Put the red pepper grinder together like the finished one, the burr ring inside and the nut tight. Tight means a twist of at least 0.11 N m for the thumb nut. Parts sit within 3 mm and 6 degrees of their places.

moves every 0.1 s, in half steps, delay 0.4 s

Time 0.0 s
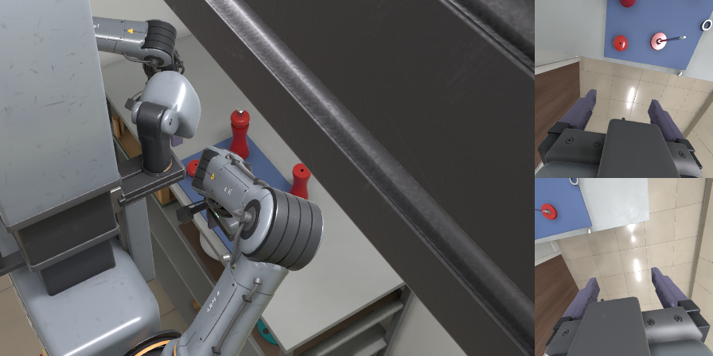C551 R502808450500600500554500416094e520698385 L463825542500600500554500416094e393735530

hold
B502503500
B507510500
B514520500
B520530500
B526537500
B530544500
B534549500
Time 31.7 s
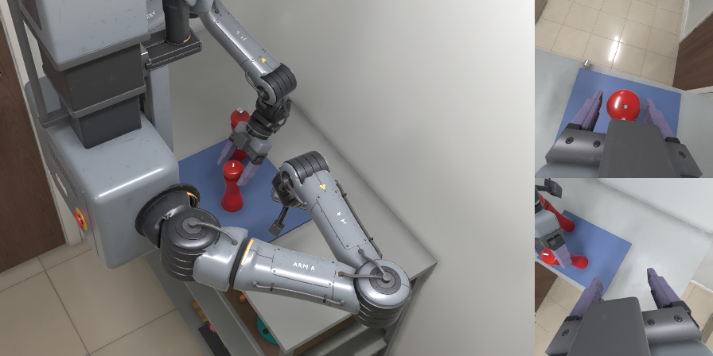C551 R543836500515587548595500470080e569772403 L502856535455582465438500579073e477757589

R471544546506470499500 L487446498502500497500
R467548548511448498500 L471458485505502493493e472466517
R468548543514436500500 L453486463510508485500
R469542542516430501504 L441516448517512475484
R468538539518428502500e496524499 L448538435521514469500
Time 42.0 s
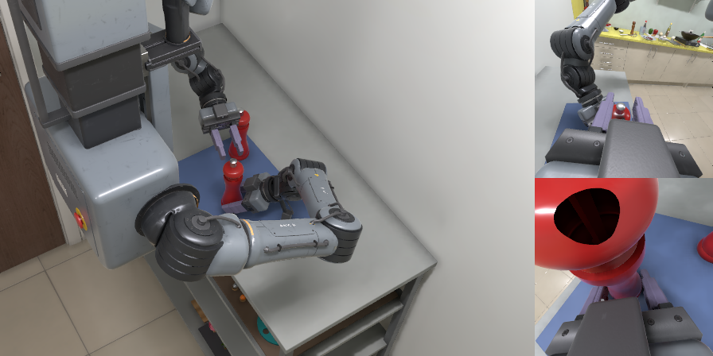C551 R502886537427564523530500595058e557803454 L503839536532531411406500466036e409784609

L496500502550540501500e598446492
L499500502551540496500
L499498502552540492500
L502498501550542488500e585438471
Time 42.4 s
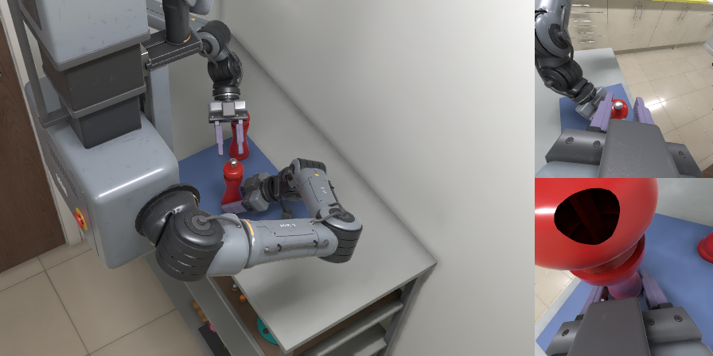C551 R502886537427564523530500595058e557803454 L502838536507560421400500491039e425777611

L504498501549540485500e583420460
L507500500547540481500e574406452
L508502498544538479500e565416448
L508504498535532480500e552440453
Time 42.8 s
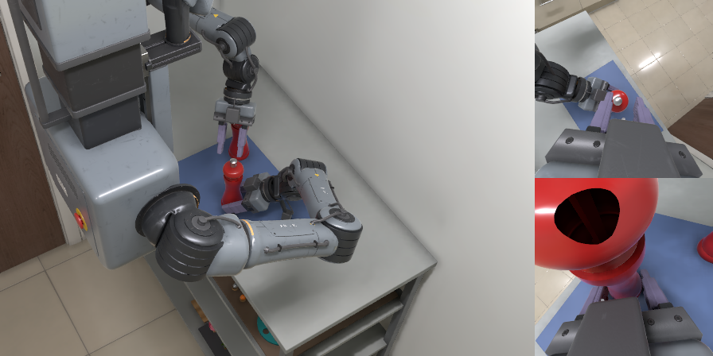C551 R502886537427564523530500595058e557803454 L501838536489586450402501522039e445765607

L507508497526524484500e539456461
L504514498514514490500e524480475
L502516497e514500490
L501512498
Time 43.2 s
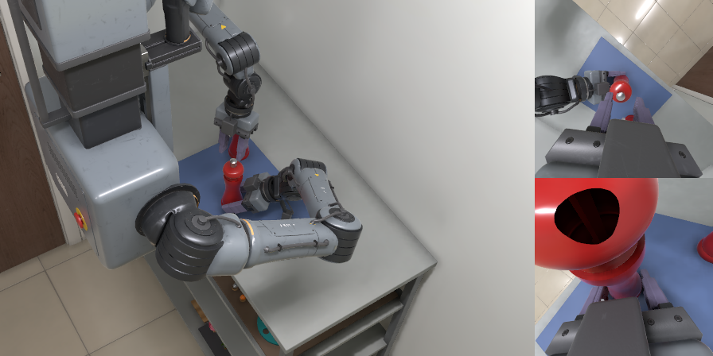C551 R502886537427564523530500595058e557803454 L503838536493599487414500551039e461747598

L500508500500500500500
hold
hold
hold
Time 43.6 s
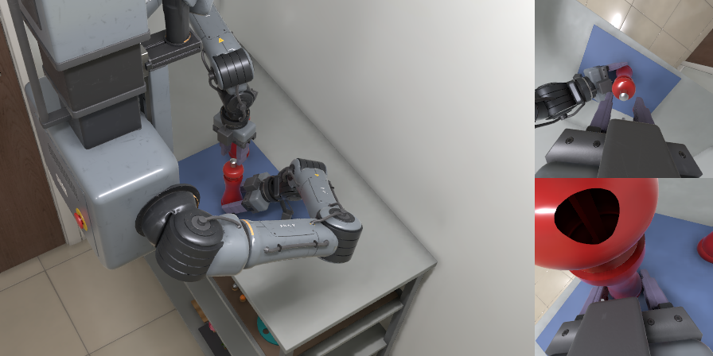C551 R502886537427564523530500595058e557803454 L504840536500600500420500561039e467742592

L500514500
L500528500
L500526500
L502518501500500500470
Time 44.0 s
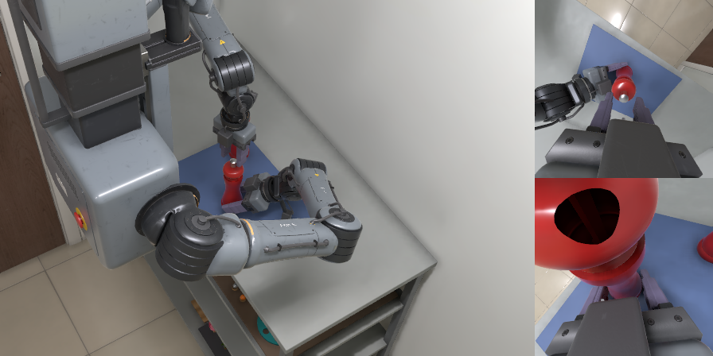C551 R502886537427564523530500595058e557802454 L504842536500600500420500561039e468742592

L499512502
L500506500
L500502500
hold
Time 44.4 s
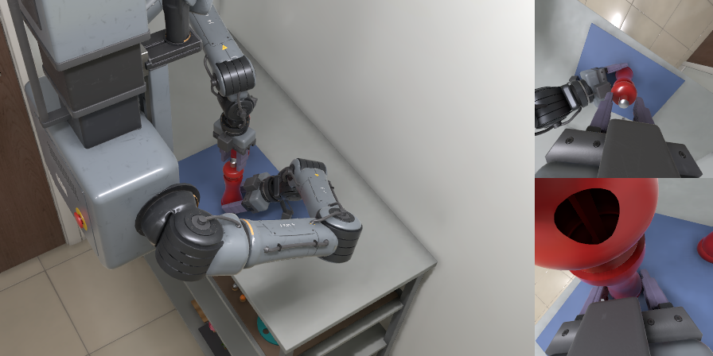C551 R502886537427564523530500595058e557802454 L504847536500600500421500561039e469745592

hold
hold
hold
hold
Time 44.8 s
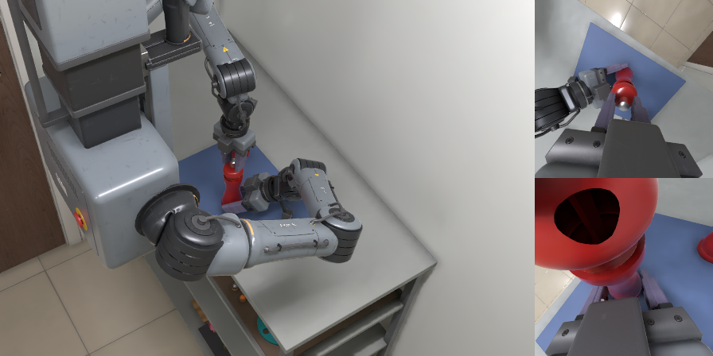C551 R502886537427564523530500595058e557802454 L504848536500600500421500561030e469746592

L500500500500548500500
L500500500500596500500e502484494
L500500500500610500500
L500500500500612500500
L500500500500614500500e501482491
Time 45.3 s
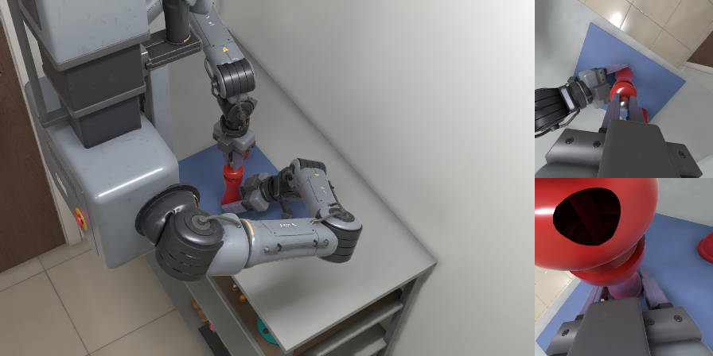C551 R502886537427564523530500595058e557802454 L504848536500600500421500561017e469746592

L500500500500614500500
L500500500500612500500
L500500500500612500500e502478489
L500500500500614500500
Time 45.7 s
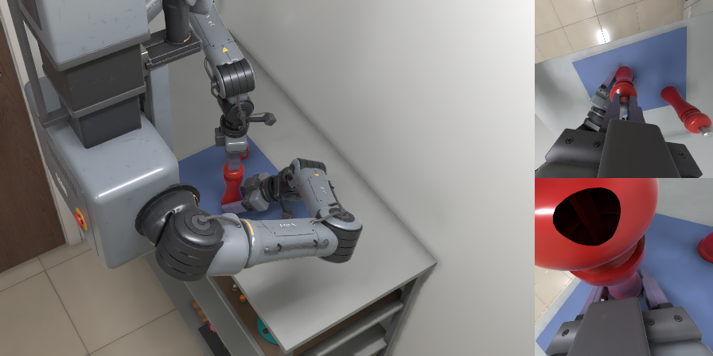C551 R502886537427564523530500595058e557802454 L504848536500600500497500600017e470743591

L500500500500614500500
L500500500500612500500
L500500500500614500500e503480488
L500500500500614500500
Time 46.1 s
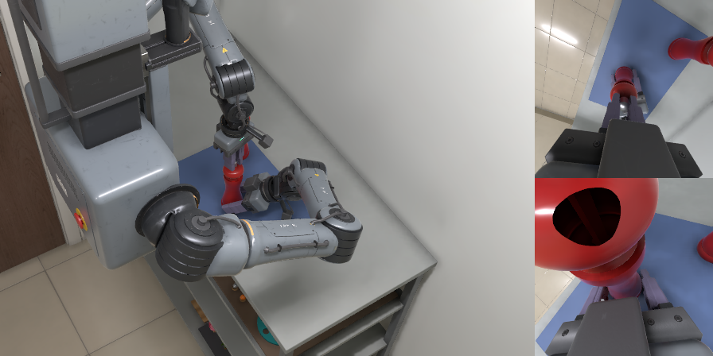C551 R502886537427564523530500595058e557803454 L504848536500600500566500575017e470739589

L500500500500614500500
L500500500500612500500e503480485
L500500500500604500510
L500500500500566500508
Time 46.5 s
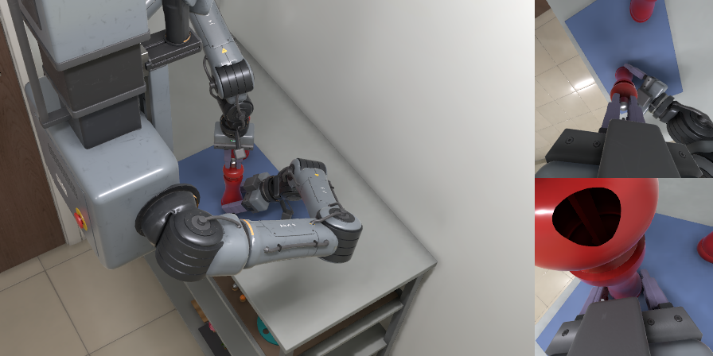C551 R502886537427564523530500595058e557803454 L504848536500600500599500487017e471735587

hold
hold
L500500500500500500500
hold
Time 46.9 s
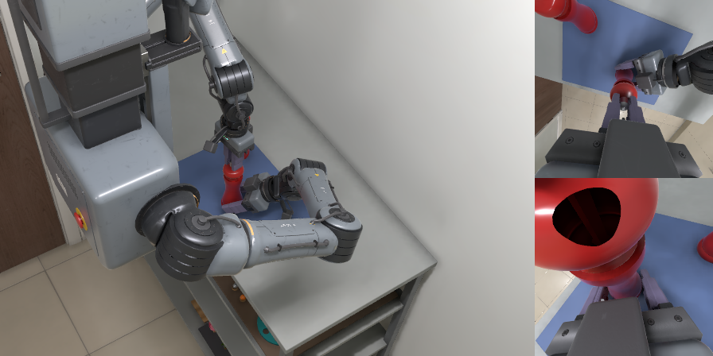C551 R502886537427564523530500595058e557803454 L504848536500600500561500421017e471731584

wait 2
L500500500500450500500
L500500500500400500500
L500500500500384500500e498516511
L500500500500382500500
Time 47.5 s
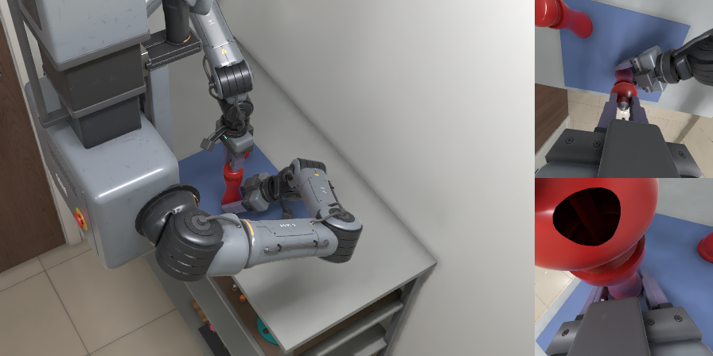C551 R502886537427564523530500595058e557803454 L504848536500600500557500418025e471731584

L500500500500382500500
L500500500500382500500
L500500500500382500500e499514509
L502500501500382500500
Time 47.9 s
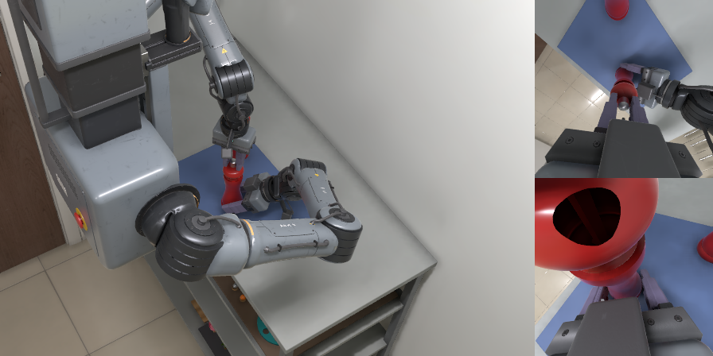C551 R502886537427564523530500595058e557803454 L504848536500600500597500475025e471734586

L503500499500382500500
L500500500500382500500
L498500499500382500500e498514506
L500500500500382500500
